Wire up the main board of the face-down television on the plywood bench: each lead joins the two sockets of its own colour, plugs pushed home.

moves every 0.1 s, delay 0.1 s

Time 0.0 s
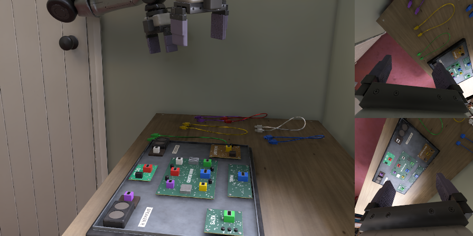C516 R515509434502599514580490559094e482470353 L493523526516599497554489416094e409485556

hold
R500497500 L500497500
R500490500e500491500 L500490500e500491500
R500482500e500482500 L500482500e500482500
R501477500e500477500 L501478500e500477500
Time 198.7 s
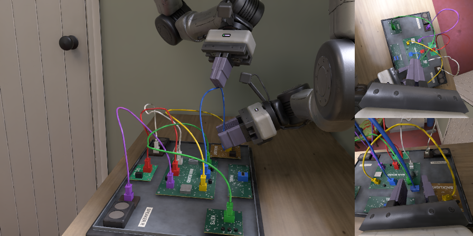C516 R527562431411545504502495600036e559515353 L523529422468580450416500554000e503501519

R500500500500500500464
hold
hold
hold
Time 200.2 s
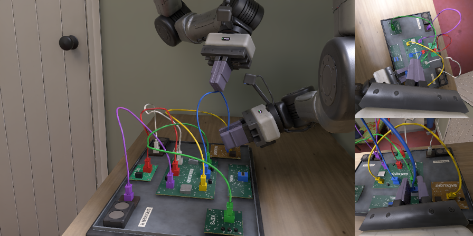C516 R530562427410542505504496600019e560514349 L523532421468580450416500554000e502502517

R517504466498506504500 L496524483
R513506473498506502500 L496523485
R507507481499505501500 L498519488
R499506489 L498513492
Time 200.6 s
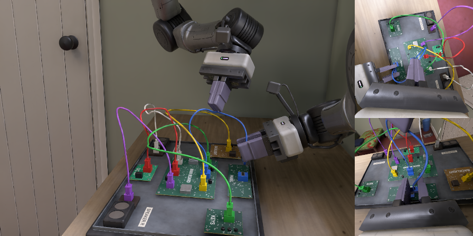C516 R537563414409539512513500599019e562509337 L522542414467580450416500554000e501506511

R495505495500502500500 L499508495
R494503499
R495501501 L500501499
L500500500
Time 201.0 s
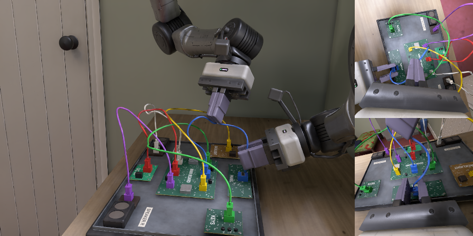C516 R535566411409538515516500599019e561507335 L521546412468580450416500554000e501507509

hold
R500500500
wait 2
R500501500
R500502500
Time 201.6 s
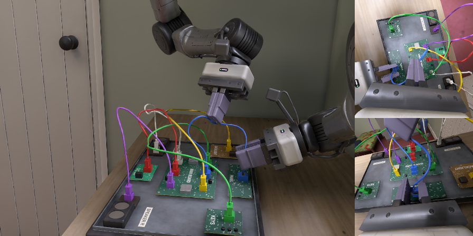C516 R535566411409538515516500599019e560507335 L521546412468580450416500554000e501508508

R500503500
R500504500
R500505500
R500506500
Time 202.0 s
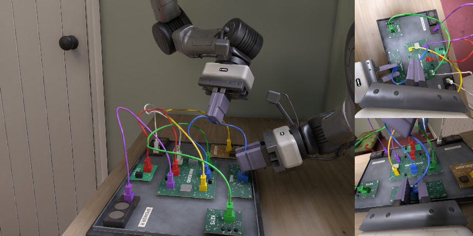C516 R535567411409538515516500599019e560508336 L521546412468580450416500554000e501508508

R499508500
R499510500
R499509500
R499507500
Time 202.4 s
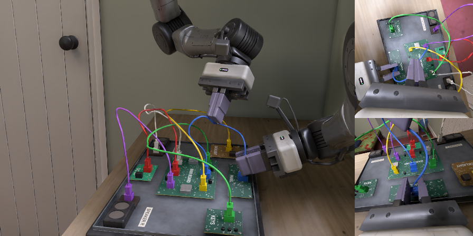C516 R535569411408537515516500599019e560508337 L521546412468580450416500554000e501507508

hold
hold
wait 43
R500504500500500499500
R500501500500500500517 L500500501500500501521
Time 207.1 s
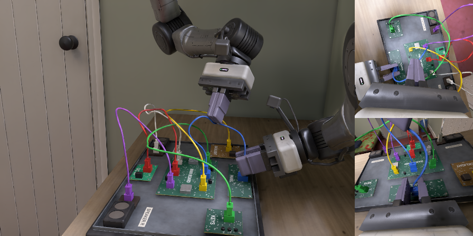C516 R535569411408537515516500599019e560508337 L521546411468580450416500554000e501508508

R500500500
hold
hold
hold
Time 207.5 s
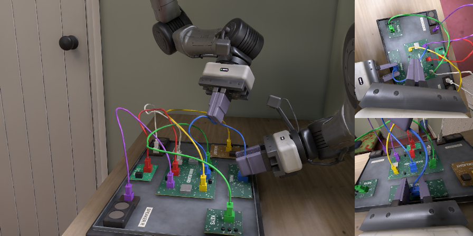C516 R535569411408537515516500599028e561508337 L521546412467580450416499554001e501508509

hold
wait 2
R500500500
R503499500 L501497502
R507496499 L503492505
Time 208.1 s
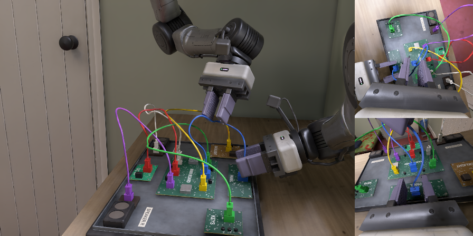C516 R535569411408537515516500599036e561508337 L521545412467580450416499554021e501507508

R513492497500502499500 L506484509499500500500
R517488496499504498500 L508477513498500501500
R518484494499506496500e500489482 L510469516497500502500
R516481493498509493500 L511464518496500502500
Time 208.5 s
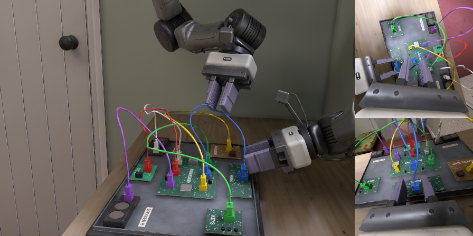C516 R540566410409539517519500598036e563507334 L523539415467579448416500554021e502505512

R510481490497512491500 L509465516496500503500
R503481488497514491500 L507470513496500503500
R497480486496515491500 L505478508497500502500
R495481486495515491500 L503487506498500501500
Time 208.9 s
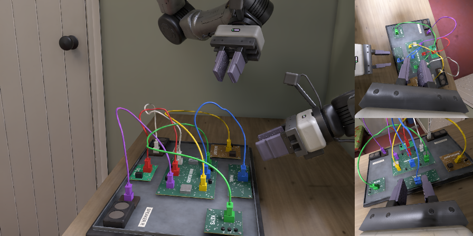C516 R544557406418550530534501594036e559499322 L528525422464575444416500554021e505500519

R495483487496513491500 L501494502
R495485488497511492500
R496489491498508495500 L500500500
R498494495498505497500
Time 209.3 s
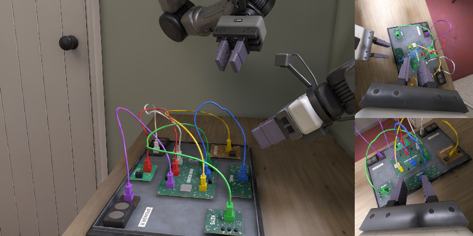C516 R542550400433562541552500585036e551487311 L528521424463573443416500554021e506498521

R500498499
R500499500
hold
hold
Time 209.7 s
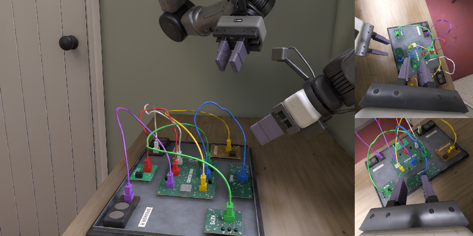C516 R542548399436564543556500583036e549484309 L528521424463573443416500554021e506498521

hold
hold
hold
hold
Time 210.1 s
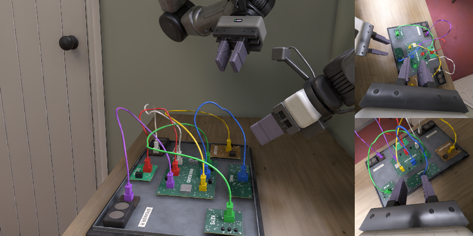C516 R542548399436564543556500583036e549484309 L528521424463573443416500554021e506498521

hold
hold
hold
hold
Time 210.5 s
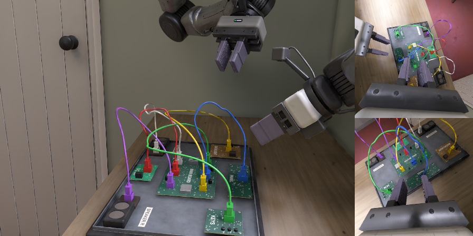C516 R542548399436564543556500583036e549484309 L528521424463573443416500554021e506498521

done
